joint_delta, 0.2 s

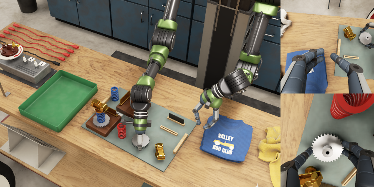R joints -16 45 45 12 -52 160, 771 -13 30, 0 -1 -100, -85 -52 1, 73, tips 0 -45 145, 12 45 146, -12 45 146. L joints 8 20 109 45 -103 96, 647 216 175, 42 0 -91, 5 -100 2, 16, tips 0 17 146, 12 -16 147, -12 -16 147. Torso joints 643. Base. Camera 1514 502 1232, -58 -40 -71, -56 83 -1

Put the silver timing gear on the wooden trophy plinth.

R506457643497400510485t500526496i500476497m500478497 L500499502500500500499t500500500i500500500m500500500 B500500500
